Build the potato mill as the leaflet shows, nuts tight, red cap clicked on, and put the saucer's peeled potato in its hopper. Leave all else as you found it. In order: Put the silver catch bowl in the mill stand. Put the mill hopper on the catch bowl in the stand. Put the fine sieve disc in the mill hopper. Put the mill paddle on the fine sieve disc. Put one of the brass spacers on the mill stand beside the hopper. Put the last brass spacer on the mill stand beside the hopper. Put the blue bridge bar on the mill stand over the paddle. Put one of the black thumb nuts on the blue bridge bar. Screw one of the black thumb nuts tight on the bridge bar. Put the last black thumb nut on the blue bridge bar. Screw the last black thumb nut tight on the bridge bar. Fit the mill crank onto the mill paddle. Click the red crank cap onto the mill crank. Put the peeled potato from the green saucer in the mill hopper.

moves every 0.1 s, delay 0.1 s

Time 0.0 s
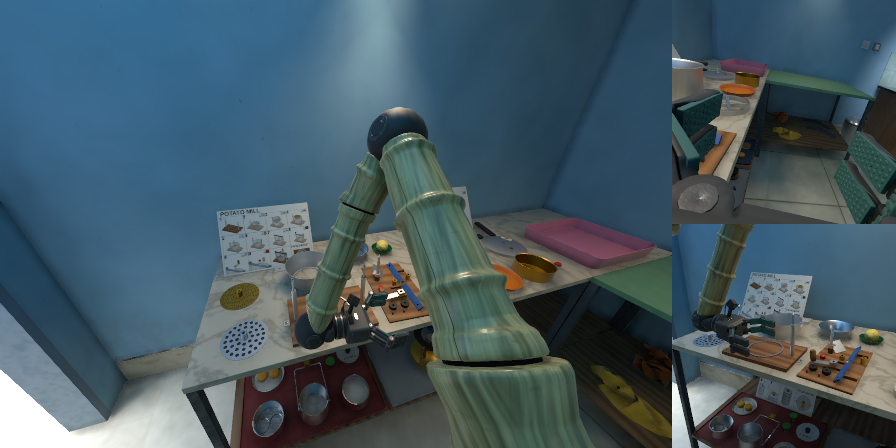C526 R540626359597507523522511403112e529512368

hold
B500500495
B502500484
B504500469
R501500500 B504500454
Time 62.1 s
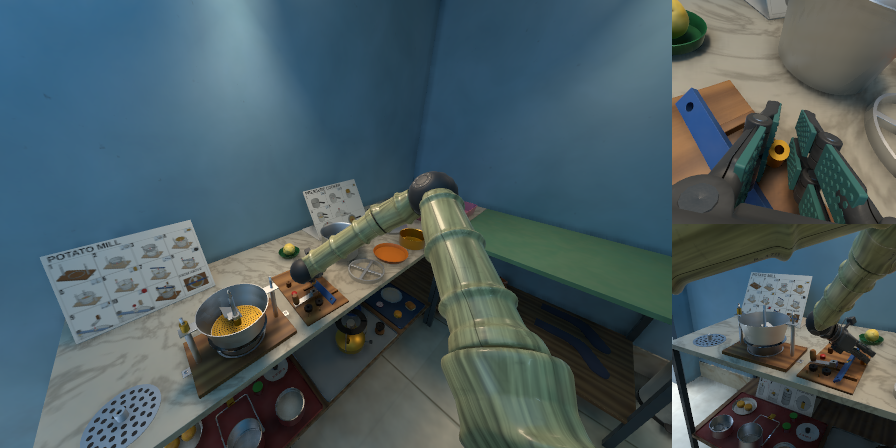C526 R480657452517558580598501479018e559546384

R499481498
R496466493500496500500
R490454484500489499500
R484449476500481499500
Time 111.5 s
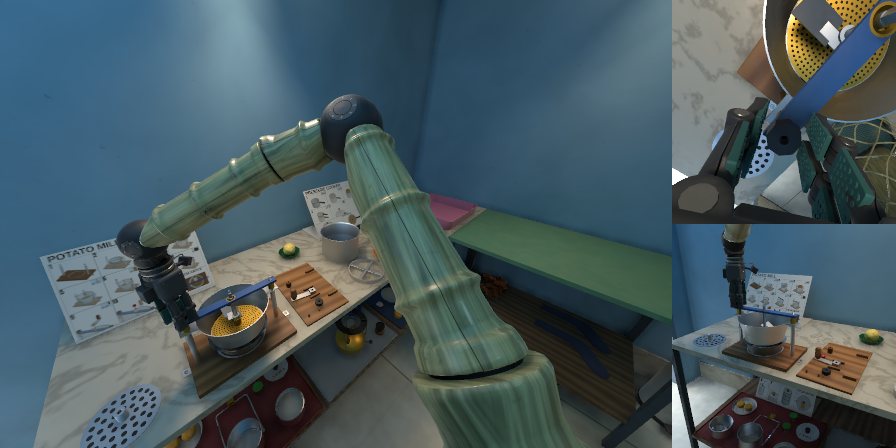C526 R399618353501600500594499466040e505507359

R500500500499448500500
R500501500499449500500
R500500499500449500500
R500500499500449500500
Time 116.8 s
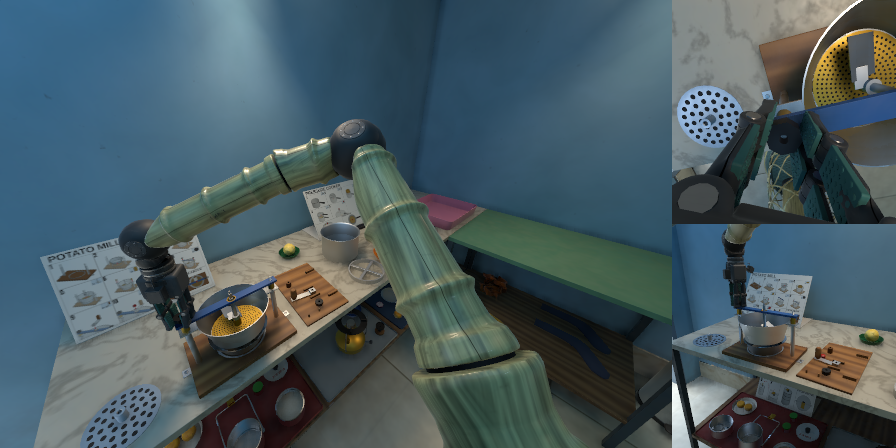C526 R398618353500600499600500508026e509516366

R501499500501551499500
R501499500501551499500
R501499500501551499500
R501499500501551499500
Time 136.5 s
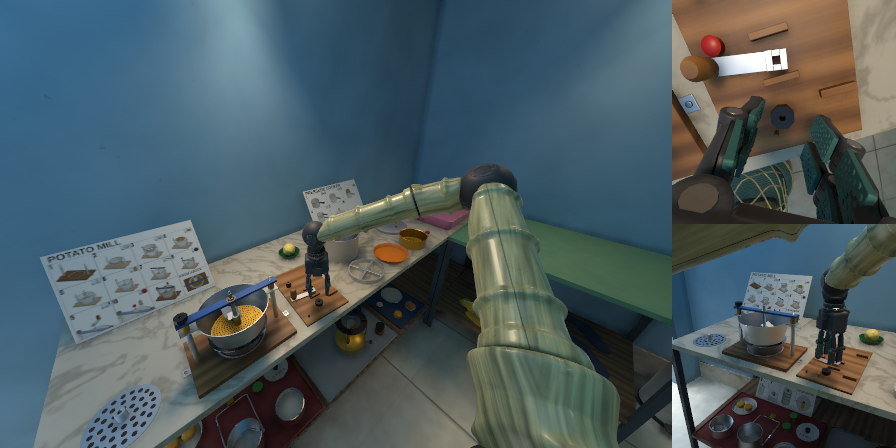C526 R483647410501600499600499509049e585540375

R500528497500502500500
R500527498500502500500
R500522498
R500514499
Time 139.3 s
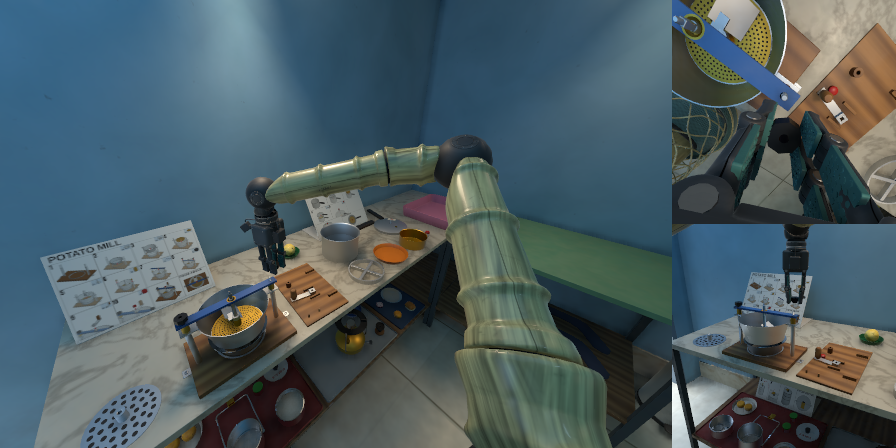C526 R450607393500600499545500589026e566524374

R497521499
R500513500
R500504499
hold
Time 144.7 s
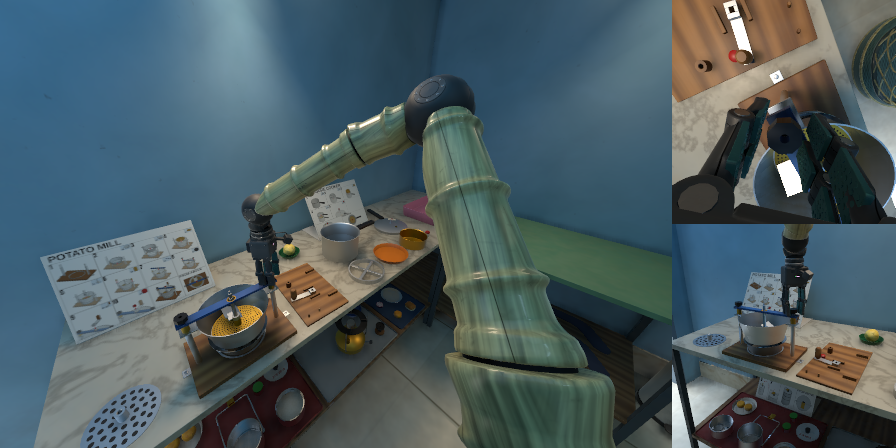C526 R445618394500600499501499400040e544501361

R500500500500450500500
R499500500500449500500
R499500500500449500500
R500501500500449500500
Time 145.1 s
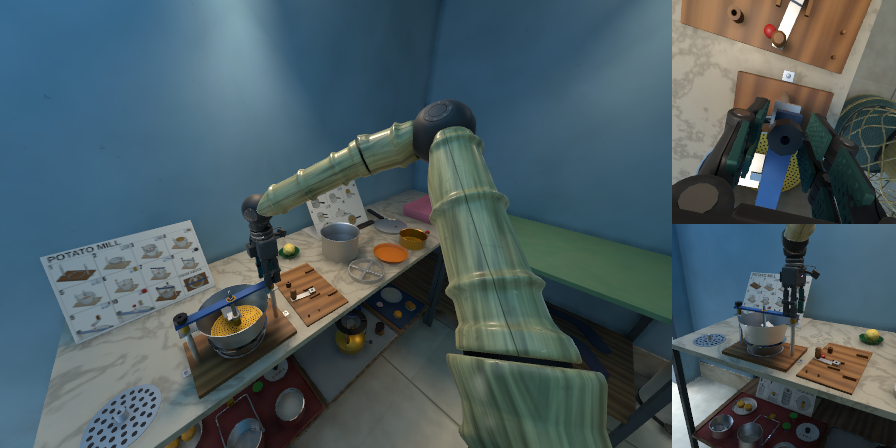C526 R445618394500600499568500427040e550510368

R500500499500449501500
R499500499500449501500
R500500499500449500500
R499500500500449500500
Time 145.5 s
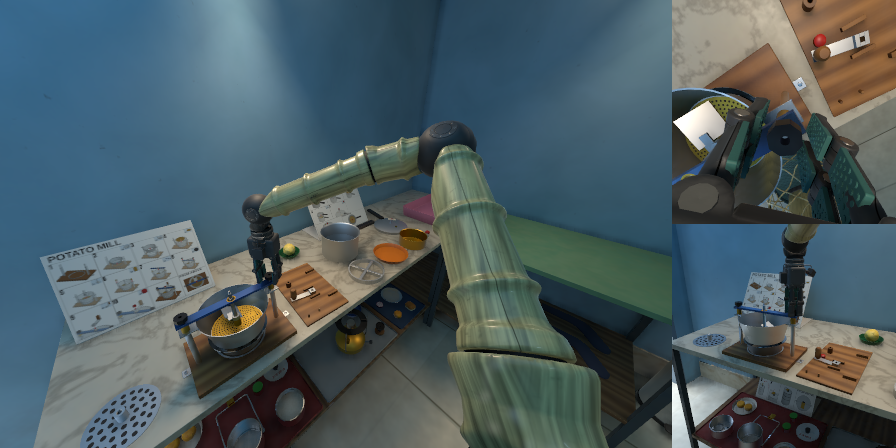C526 R445618394499600499600501496040e556519373

R500500500500449500500
R500500499500449500500
R500500499500449500500
R499500500500449500500
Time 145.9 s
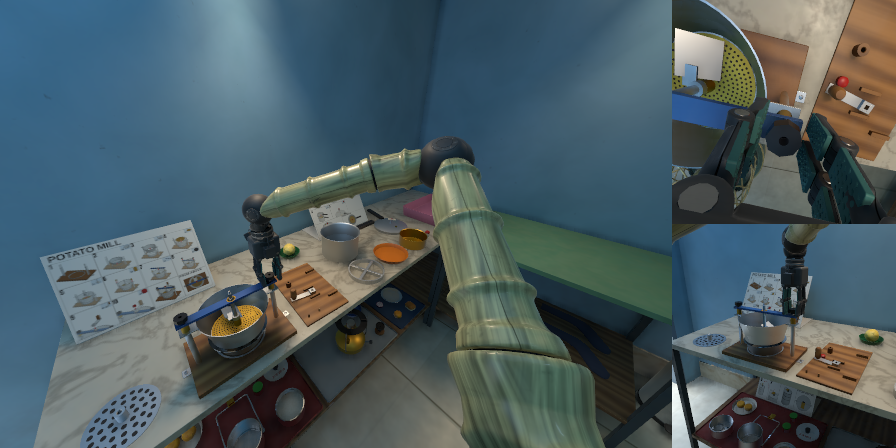C526 R445618394500600499573501568040e558526376

R499500500500449500500
R500501499500449500500e505518507
R500500499500449501500
R500500500500449501500
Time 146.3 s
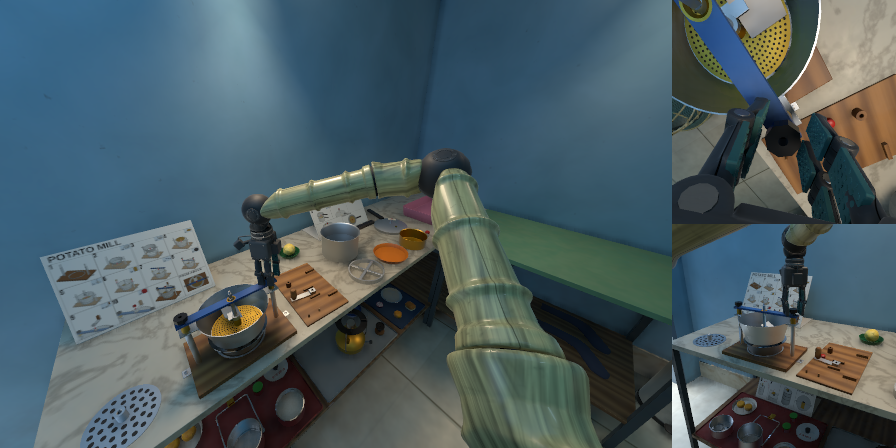C526 R445618394500600499503501600040e561533379

R499500500500449500500
R499500499500449500500
R499500499500449500500
R500500499500449500500
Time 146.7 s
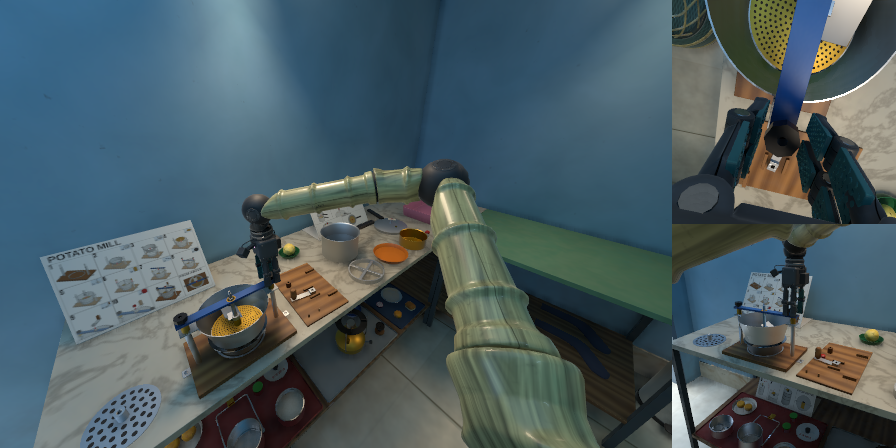C526 R445618394500600498432501573040e562539381

R500500500500449500500
R500500500500449500500
R500500499500449500500
R499499499500449501500e502514504
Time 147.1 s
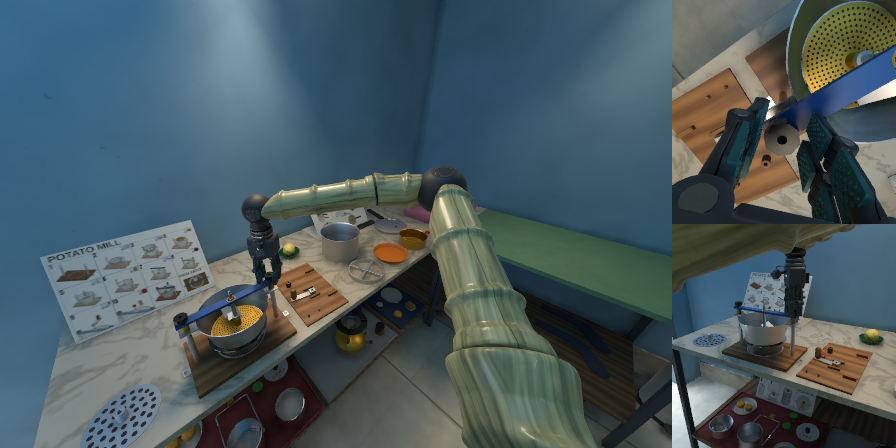C526 R445618394500600498400500504040e563543382

R499500500500450501500
R500501500501463500500
R500500499501484500500
R500500499500496500500
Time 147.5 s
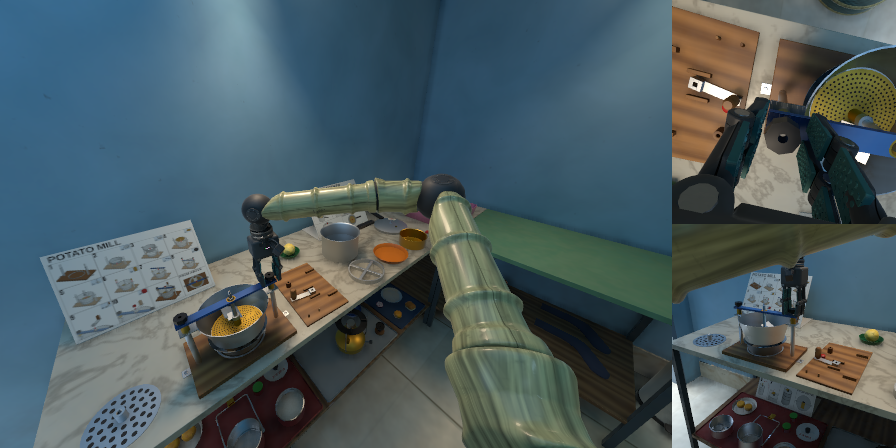C526 R445618394500600499421499438040e563548383

hold
R500500500500501500477
hold
hold
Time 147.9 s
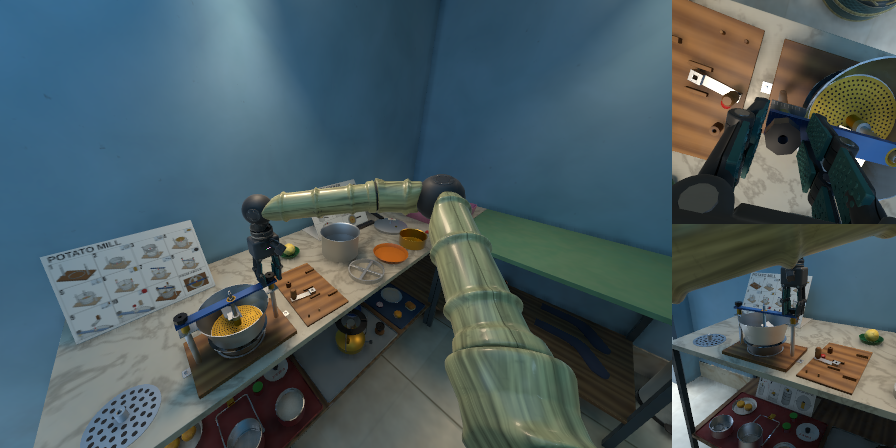C526 R445618394500600499423499436040e563548384

hold
hold
R499499499500513500500
R499499499500535500500
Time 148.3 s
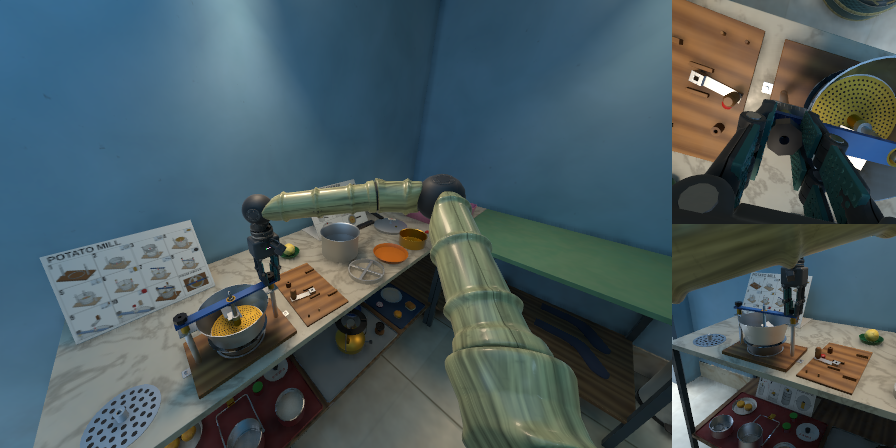C526 R445618394500600499423499436026e564548384

R498499499500548500500
R498499499499552500500
R498499499499553500500
R498499499500552499500
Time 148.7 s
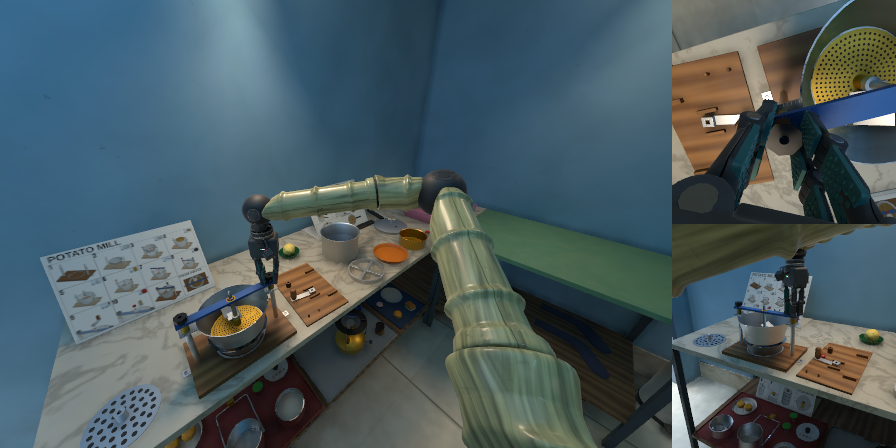C526 R445618394500600499400500495026e563544383

R498499499500552500500e497491497
R498499499499553500500
R498499499499552500500
R498499499500552500500
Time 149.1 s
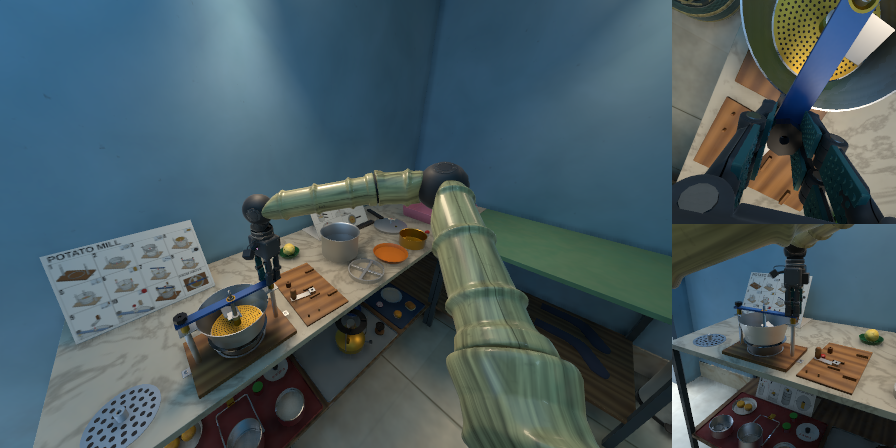C526 R445618394500600499426501568026e562539381

R498499499500553500500
R498499499499552500500
R498499500499552500500e496489496
R498499500500552500500
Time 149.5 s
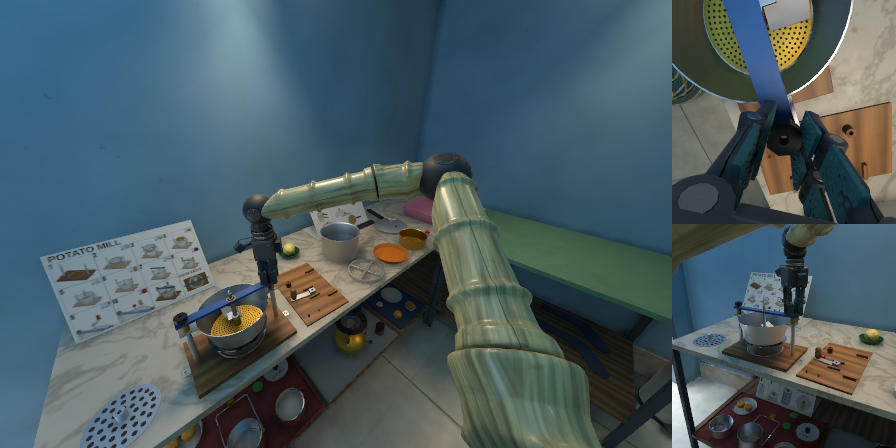C526 R445618394499600499497501600026e561533379

R498499500500552500500
R498499500499553500500
R498499500499553500500
R499499500500552500500
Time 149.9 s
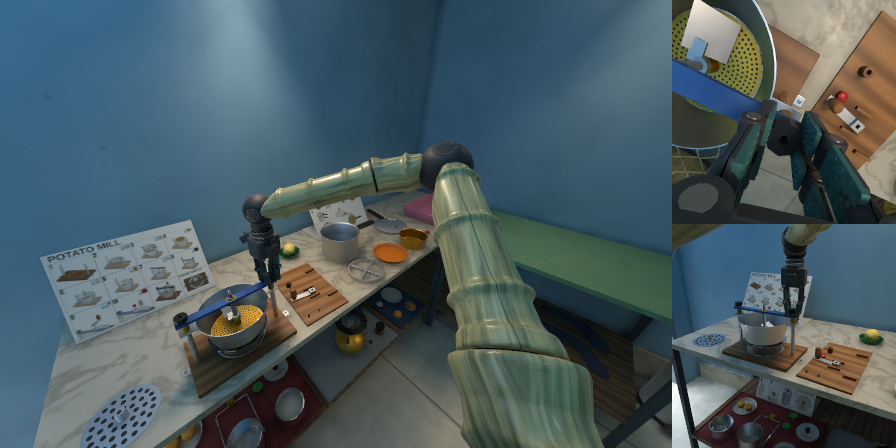C526 R445618394500600499569501572026e559527377

R499499500500552500500
R499499500500553500500e493484493
R499499500500553500500
R499499500500553500500
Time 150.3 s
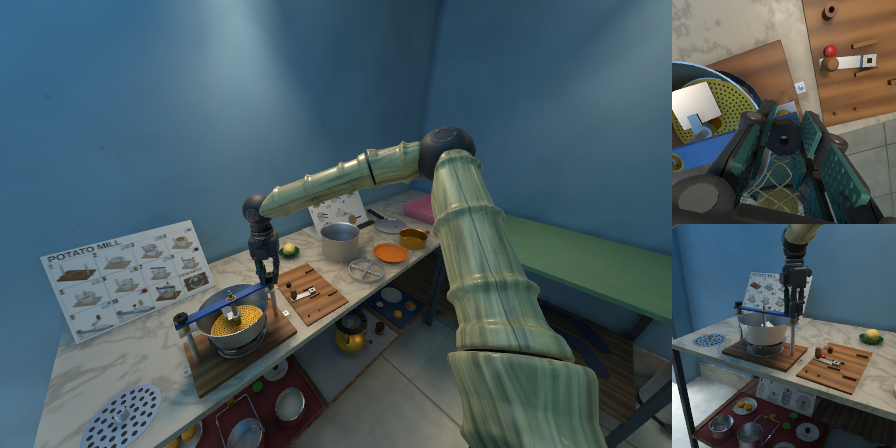C526 R445618394500600499600500501026e556520373

R499499500500554500500
R499499500500554500500
R499499500500554500500
R499499500500555500500
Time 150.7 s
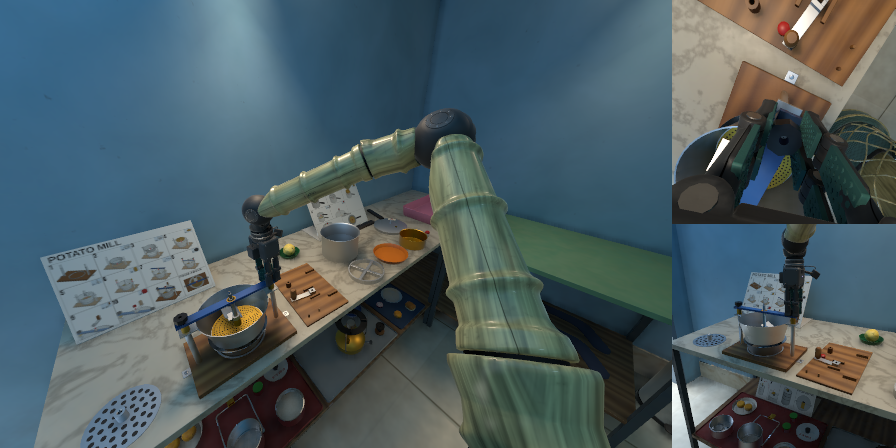C526 R445619394500600499569500428026e551511368

R499499501500555500500
R499499501500541500500
R500499501500518499500
R500499501500504499500
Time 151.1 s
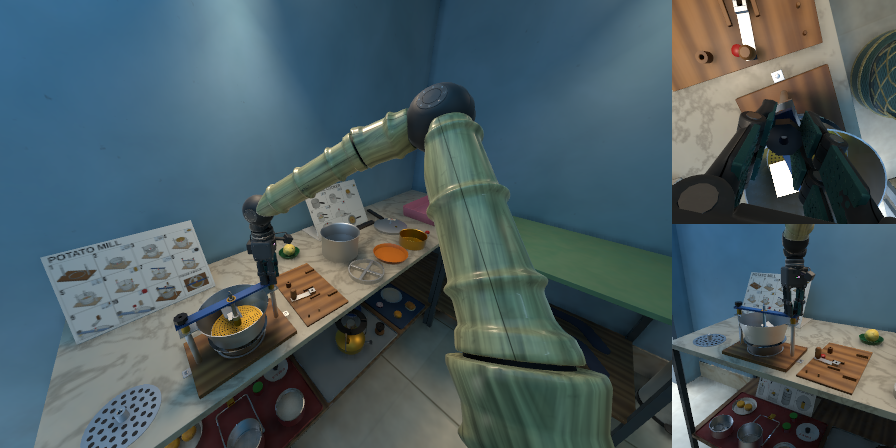C526 R445619394500600499501499400026e545502362

hold
hold
R499499501500499500514
hold
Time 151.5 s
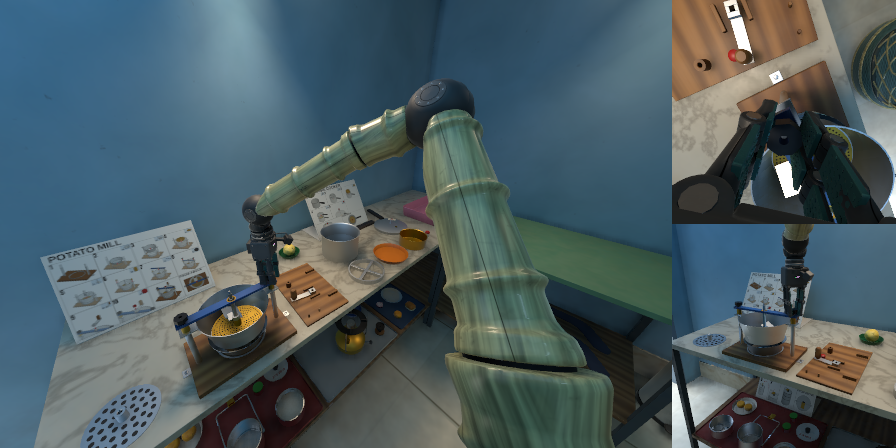C526 R445619394500600499497499400026e544501362

R500499500500495500500
R500499499500477500500
R500500499500459500500
R500501500500451500500
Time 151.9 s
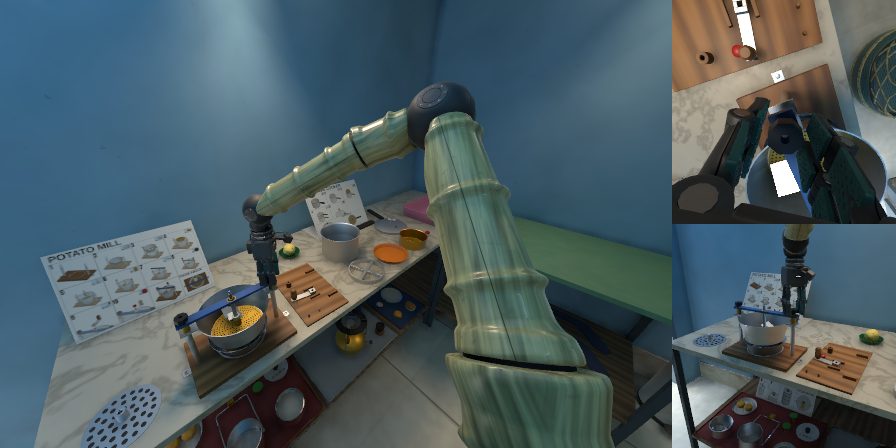C526 R445618394500600499513499401040e546503363

R500501500500450500500
R499499500501450500500
R499499499501449500500
R500500499500448500500
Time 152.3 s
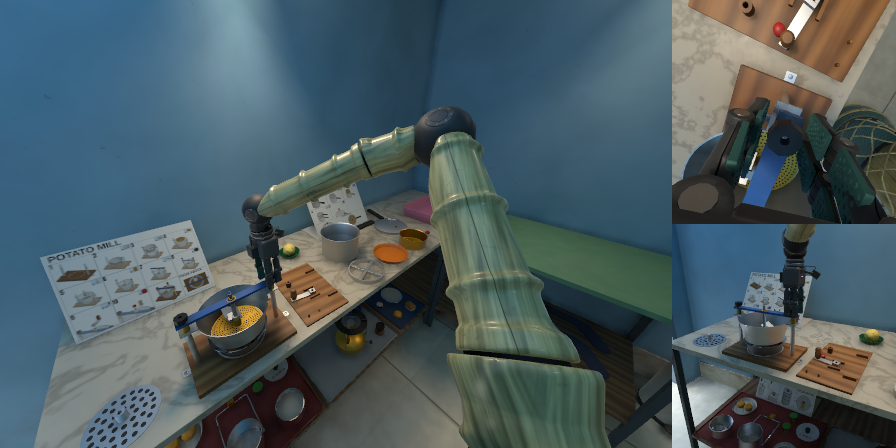C526 R445618394500600499578500437040e552512369

R500501500499449500500e512523512
R500501500500449500500
R499500499500449501500
R499499499500449501500
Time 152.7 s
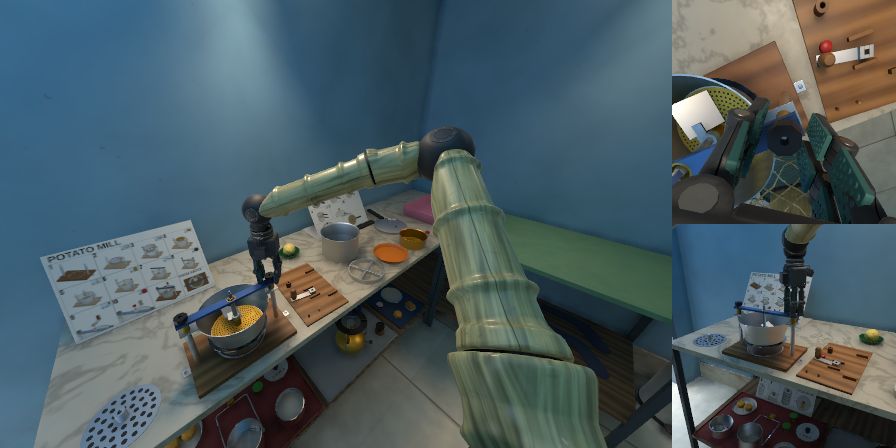C526 R445618394500600499599500511040e556521374

R500500499500449500500
R500500500500449500500
R500501500500449500500
R499500499500449500500
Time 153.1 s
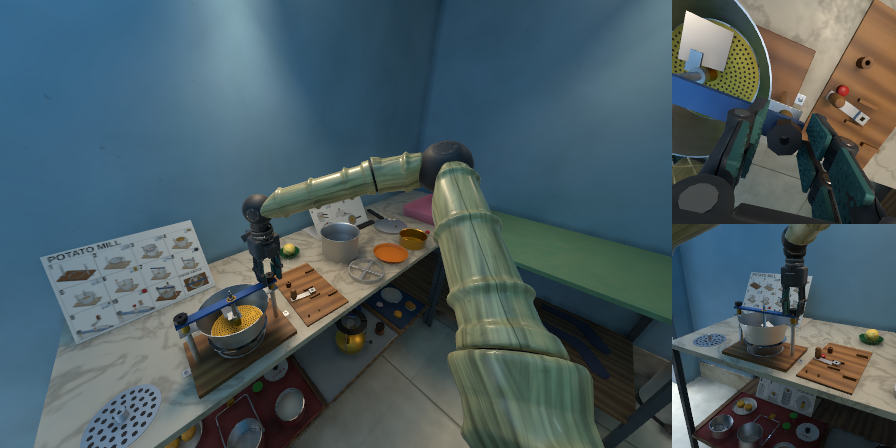C526 R445618394499600499563501578040e559528377

R499500499500449500500
R499500500500449500500
R500500500500449500500e504516506
R500499499500449501500
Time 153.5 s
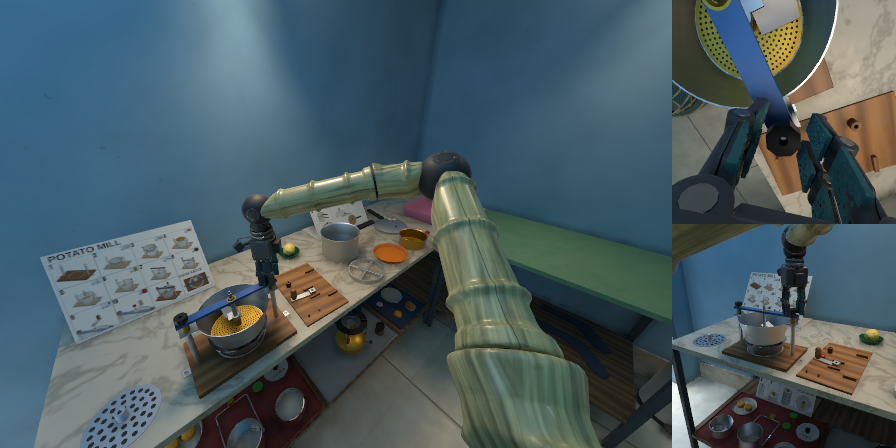C526 R445618394500600499489501599040e561534379

R500500499500449500500
R500500500500449500500
R499500500500449500500
R500500499500449500500
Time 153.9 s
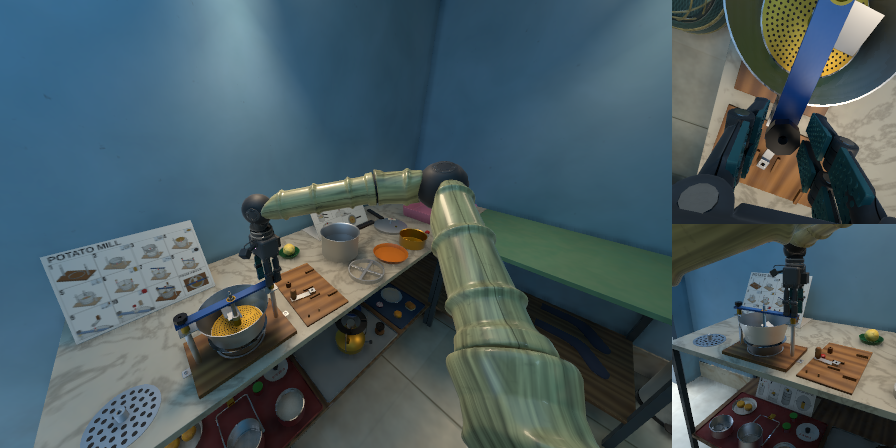C526 R445618394500600498422501563040e562540382

R500500499500449500500
R499500499500449500500
R499500500500448500500e502514504
R499500500500449501500
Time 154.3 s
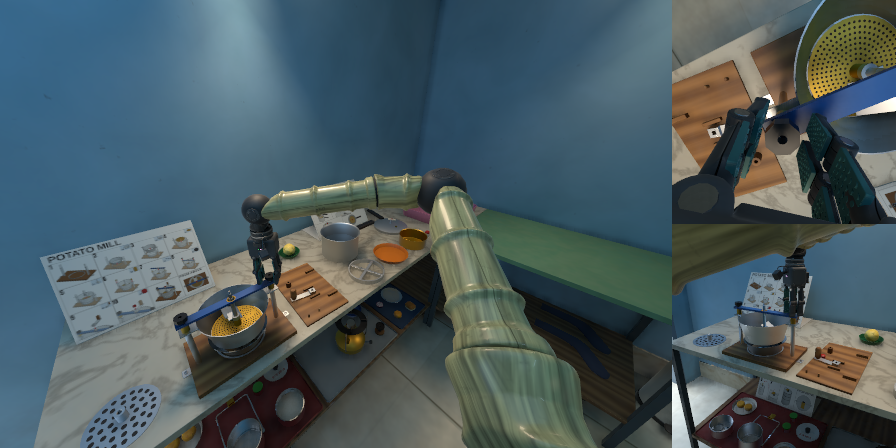C526 R445618394500600499401500490040e563544383

R500500500500453501500
R500500499501471500500
R500500499500490500500
hold
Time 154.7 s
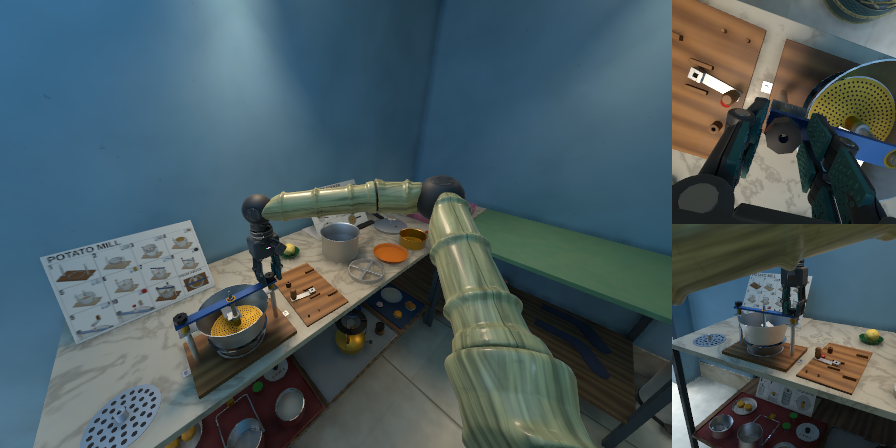C526 R445618394500600499427499432040e563548384

R500500500500500500500
R500500500501500500477
hold
R499499499
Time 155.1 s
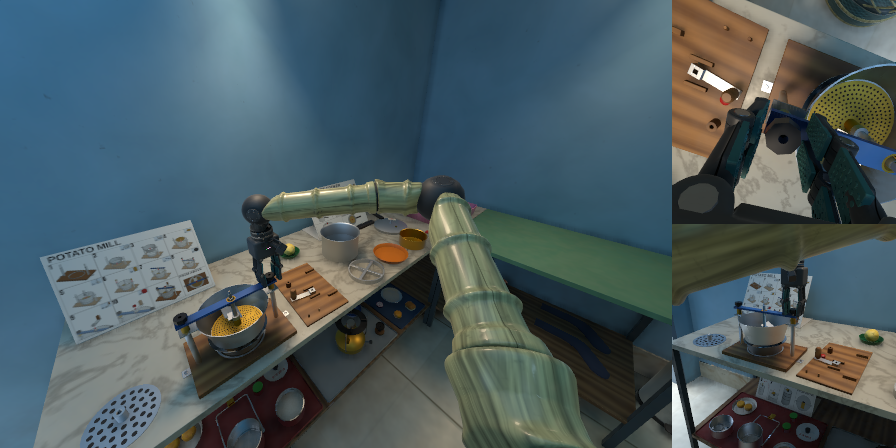C526 R445618394500600499428499431040e564548384

hold
hold
R499500498499500500500
R499500499499504500500
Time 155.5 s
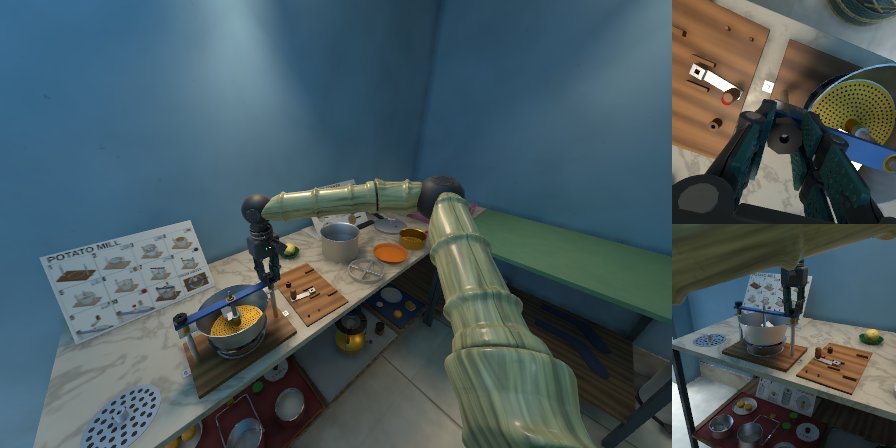C526 R445618394500600499428500431027e563548384

R499500499500522500500
R499500499500541500500
R499500499500550500500
R498500499500552500500
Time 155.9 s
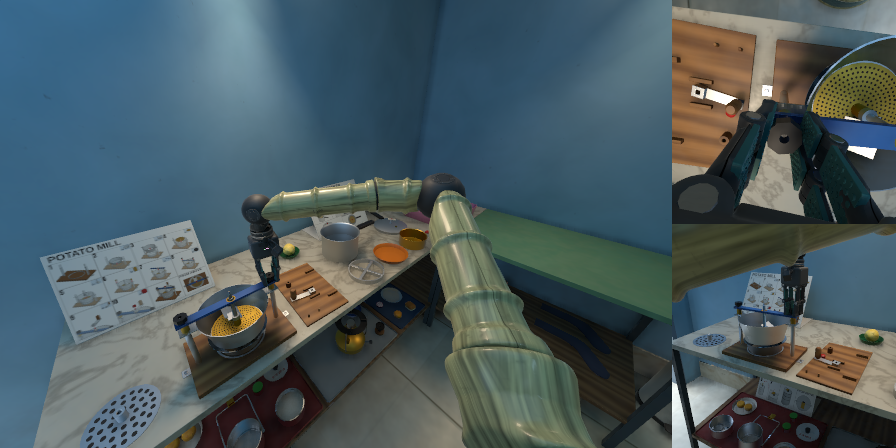C526 R445618394500600499410500457026e563546383

R498500498499552500500
R498500498499552500500e498493498
R498500499500552500500
R498500499500552500500
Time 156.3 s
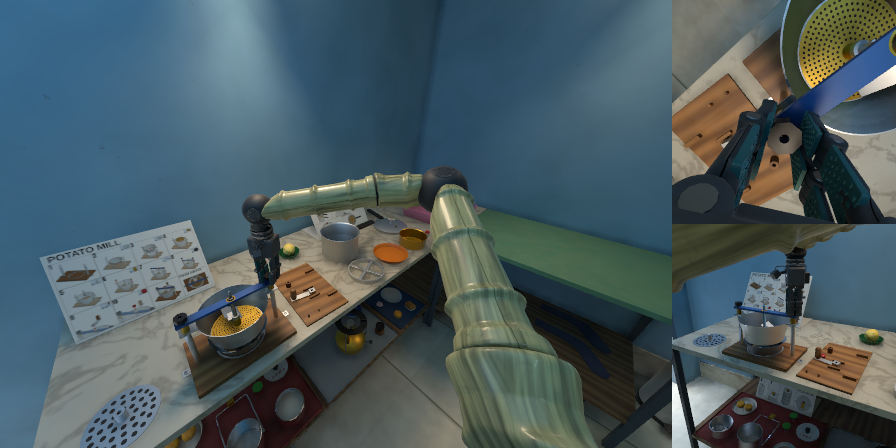C526 R445618394500600499406500534026e563542382

R498500499500552500500
R498500499500552500500
R498499499499552500500
R498499499499552500500
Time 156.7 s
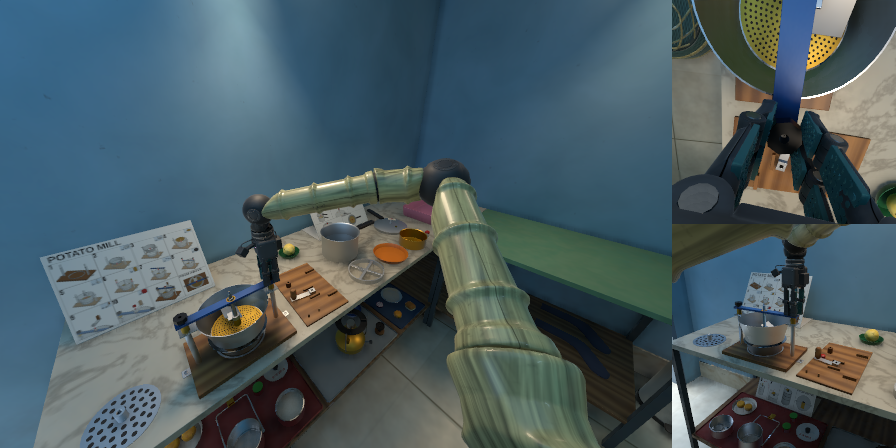C526 R445618394499600499457501590026e562537380

R498499499500551500500e496489496
R498499500500552500500
R498499500499552500500
R498499500500552500500
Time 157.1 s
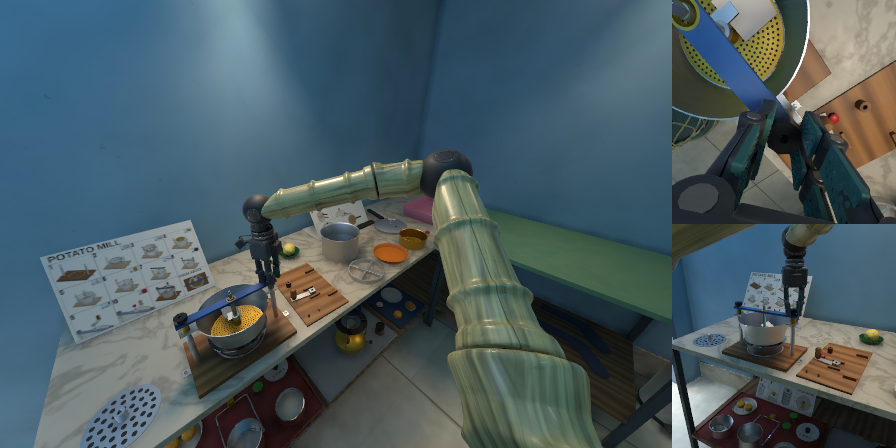C526 R445618394499600499534501594026e561532378

R498499500500552500500
R498499500500552500500
R498499500500551500500
R498499501500552500500
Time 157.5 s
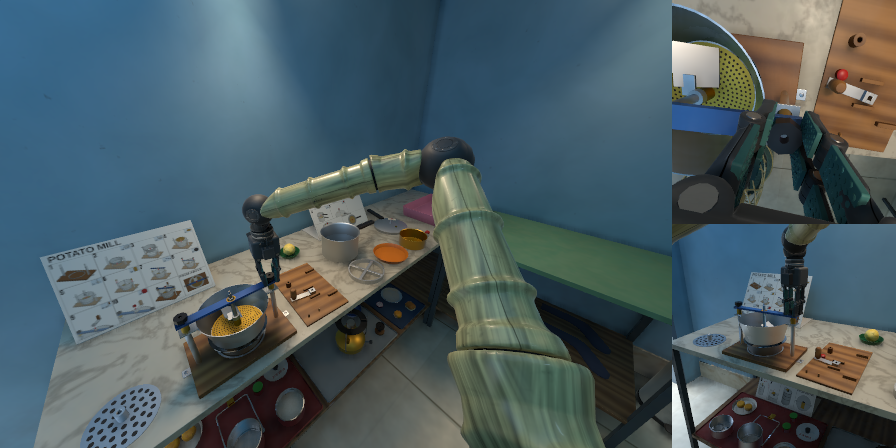C526 R445618394500600499590501543026e558525375

R499499501500552500500e492484492
R499499501500552500500
R499499501500552500500
R499499501500552500500
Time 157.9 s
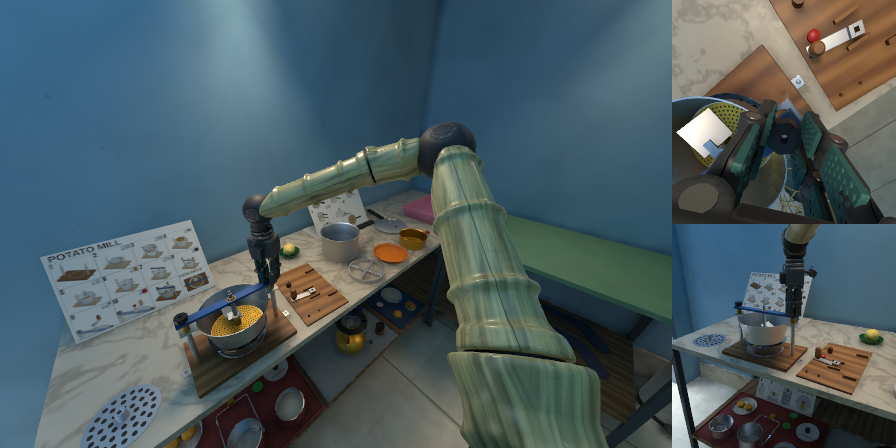C526 R445618394500600499594500467026e555517372

R499499501500552499500
R499499501500552499500
R499499501500552499500
R500499501500549499500e485481487
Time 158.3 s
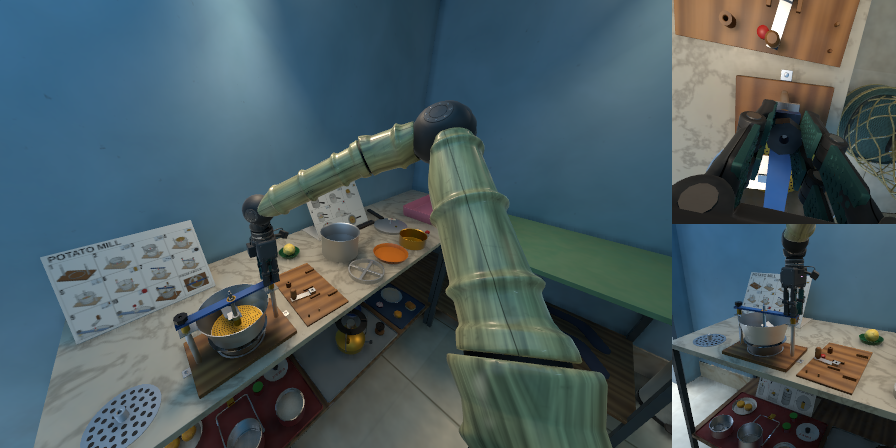C526 R445618394500600499543499410026e549508366

R500499501500530500500
R500499501500511500500
hold
hold
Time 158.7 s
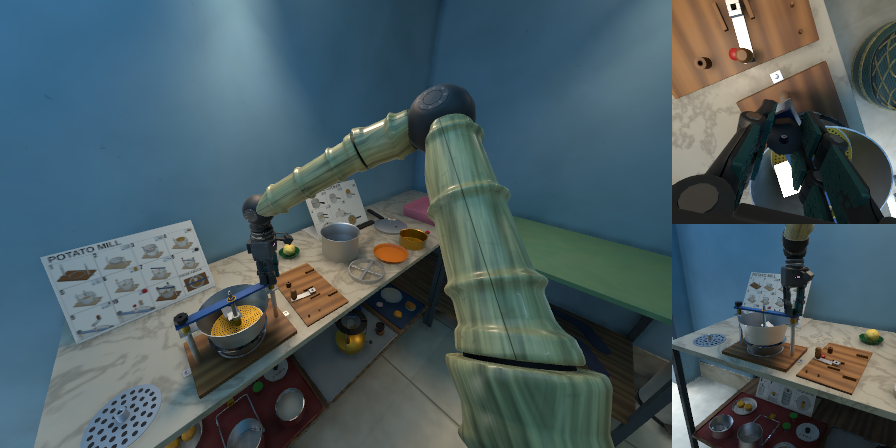C526 R445619394500600499498499400026e546503363

R500500500
hold
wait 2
R500499500500499500514
R500499501500495500500
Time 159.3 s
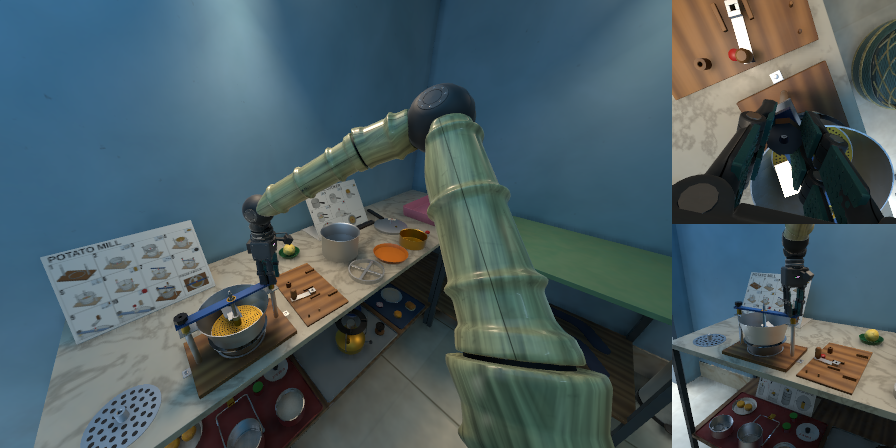C526 R445619394500600499498499400026e546503363

R499499500500478500500
R499500499500460500500
R500500500500451500500
R500500500500450500500
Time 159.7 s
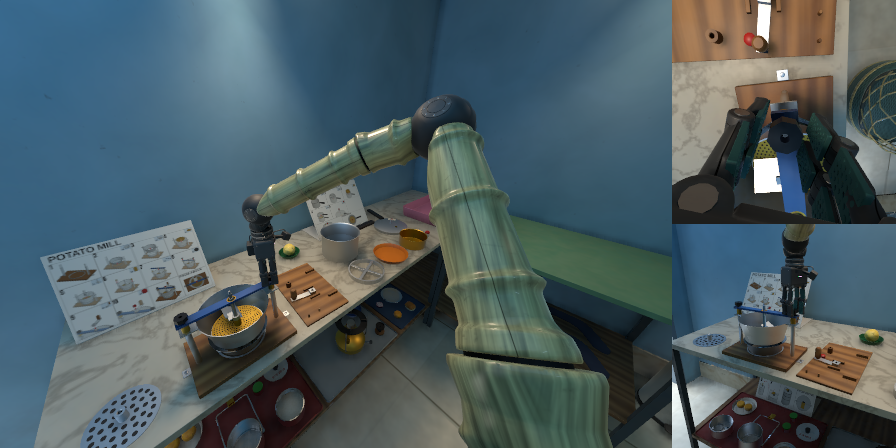C526 R445618394500600499539499408040e549507366

R499500499500449500500
R499500499500449500500
R500500500500449500500
R500500500500449501500
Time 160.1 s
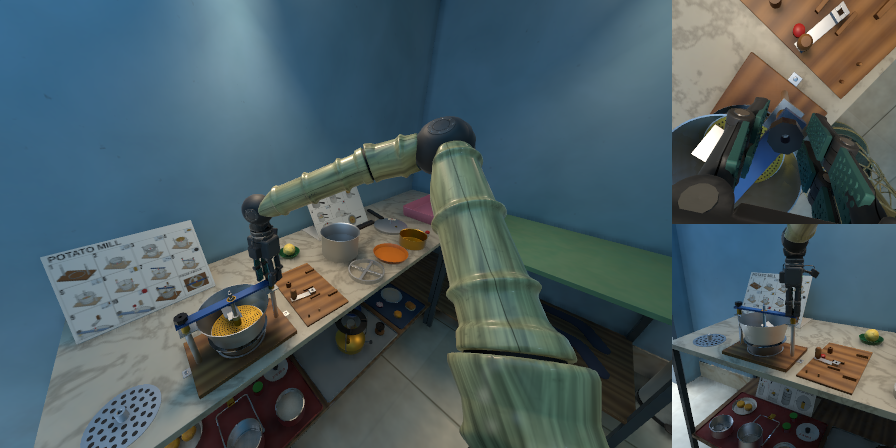C526 R445618394500600499593500463040e554516371

R500500499500449501500
R500501499500449500500
R499500500500449500500
R499500499500448500500
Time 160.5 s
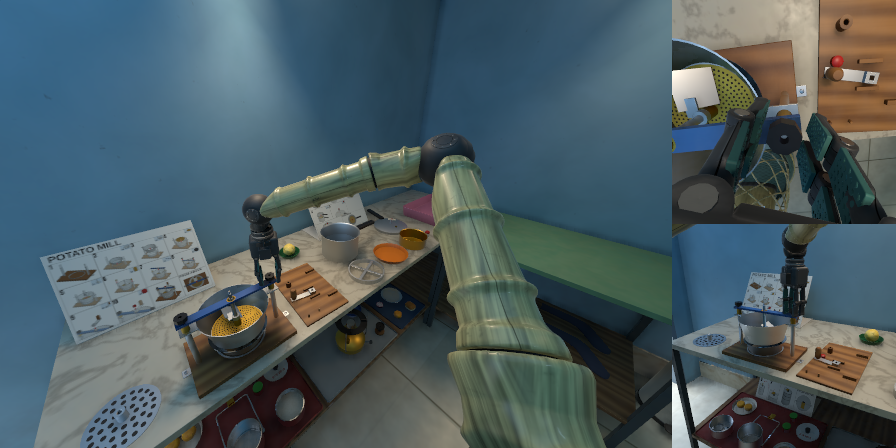C526 R445618394500600499592501539040e558524375

R499500499500448501500
R500500500500449500500
R500500500500449500500e505517507
R499500499500450500500
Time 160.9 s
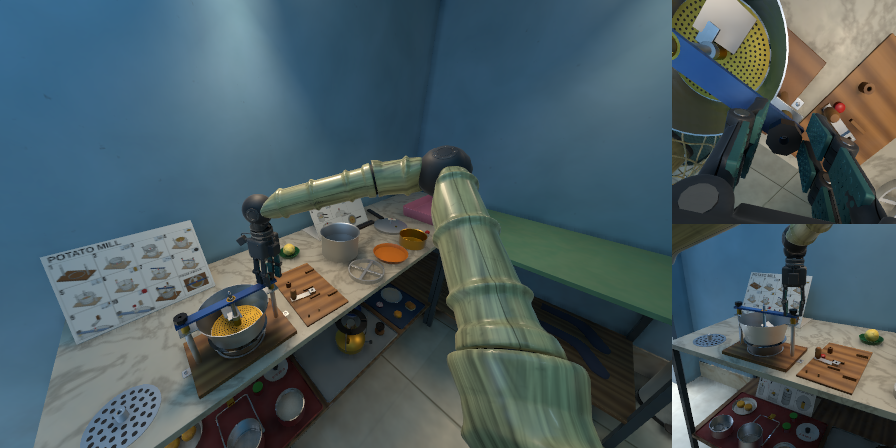C526 R445618394500600499537501593040e560530378

R500500499500449501500
R500500500500449501500
R500500499500449500500
R499500499500449500500
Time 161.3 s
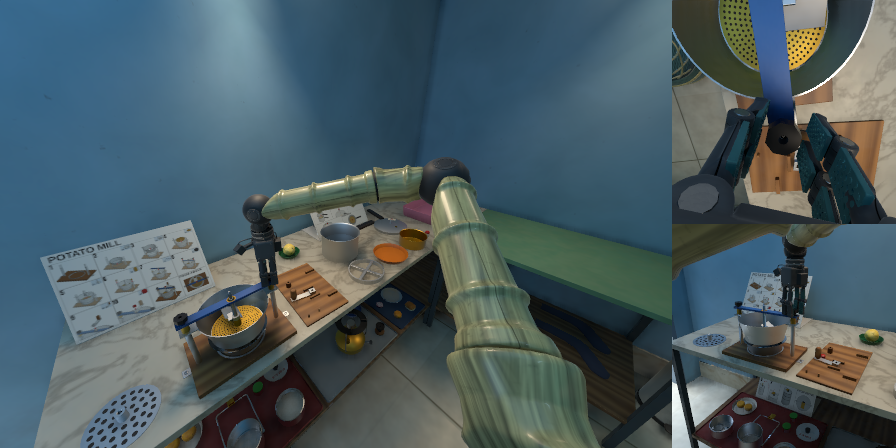C526 R445618394499600498461501592040e562537380

R499500500500449500500
R500500500500449500500
R500500500500449500500e503513504
R499500499500449501500
